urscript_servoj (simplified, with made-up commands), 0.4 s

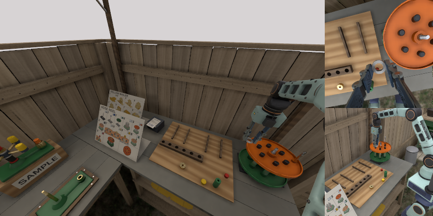R joints -5 32 2 79 0 69 -8, 585 68 265, 0 2 -100, 25 -97 -2, 33. Torso joints 423. Base. Camera -12 191 727, 64 52 -57, 63 -77 0
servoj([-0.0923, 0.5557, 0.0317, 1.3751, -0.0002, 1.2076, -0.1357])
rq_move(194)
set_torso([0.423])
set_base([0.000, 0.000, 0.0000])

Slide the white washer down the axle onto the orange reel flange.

servoj([0.0484, 0.7003, 0.0113, 1.1108, 0.0071, 1.3262, -0.2952])
rq_move(210)
set_base([0.000, 0.000, 0.0003])
